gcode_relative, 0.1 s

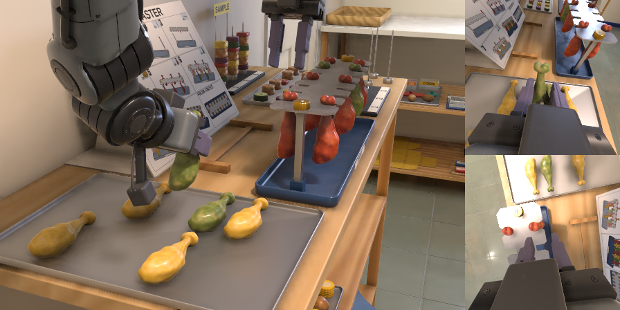R 252 -47 211, -4 34 -94, 100 10 0, 33. L 305 176 128, 8 -86 -50, -100 -7 -4, 32. Base. Camera -89 808 397, 43 -83 -36, -89 -46 0

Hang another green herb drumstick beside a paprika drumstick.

T1 G91 G1 X6.5 Y23.9 Z0.9
T2 G91 G1 X-6.9 Y-12.2 Z7.8 A-6.6 B-0.7 C0.0 S27.3
